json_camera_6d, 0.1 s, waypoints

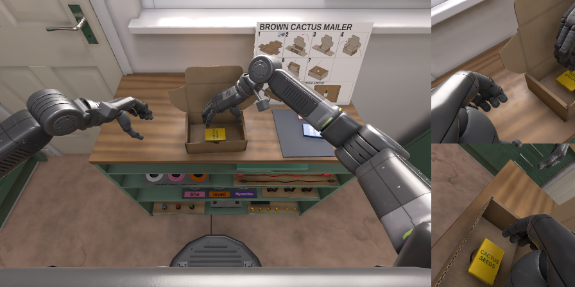R 25 -68 665, 0 55 84, -100 4 -3, 91, tips 15 -6 124, 21 100 125, 4 100 125, -13 100 122, -27 97 106. L -212 -52 585, 34 51 79, -19 86 -47, 56, tips 15 -12 124, 21 -82 125, 4 -83 125, -12 -83 122, -28 -84 109. Base. Head 0 55. Camera 1401, 0 -55 -83
{"right": {"position": [0.025, -0.068, 0.665], "rotation": [0.053, 0.835, -0.548, -0.999, 0.045, -0.029], "gripper": 0.091, "thumb": [0.015, -0.006, 0.124], "index": [0.021, 0.100, 0.125], "middle": [0.004, 0.100, 0.125], "ring": [-0.013, 0.100, 0.122], "little": [-0.027, 0.097, 0.106]}, "left": {"position": [-0.212, -0.052, 0.585], "rotation": [0.921, -0.008, -0.389, -0.191, 0.862, -0.469], "gripper": 0.056, "thumb": [0.015, -0.012, 0.124], "index": [0.021, -0.082, 0.125], "middle": [0.004, -0.083, 0.125], "ring": [-0.012, -0.083, 0.122], "little": [-0.028, -0.084, 0.109]}, "base": [0.000, 0.000, 0.000], "head": [-0.001, 0.960]}

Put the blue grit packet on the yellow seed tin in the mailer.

{"right": {"position": [0.135, -0.073, 0.657], "rotation": [0.044, 0.831, -0.555, -0.999, 0.036, -0.024], "gripper": 0.096, "thumb": [0.015, -0.008, 0.124], "index": [0.021, 0.102, 0.125], "middle": [0.004, 0.102, 0.125], "ring": [-0.013, 0.103, 0.122], "little": [-0.028, 0.101, 0.104]}, "left": {"position": [-0.212, -0.052, 0.585], "rotation": [0.921, 0.006, -0.390, -0.203, 0.862, -0.465], "gripper": 0.056, "thumb": [0.015, -0.011, 0.125], "index": [0.021, -0.082, 0.125], "middle": [0.004, -0.083, 0.125], "ring": [-0.012, -0.082, 0.122], "little": [-0.028, -0.084, 0.109]}, "base": [0.000, 0.001, 0.000], "head": [-0.011, 0.954]}
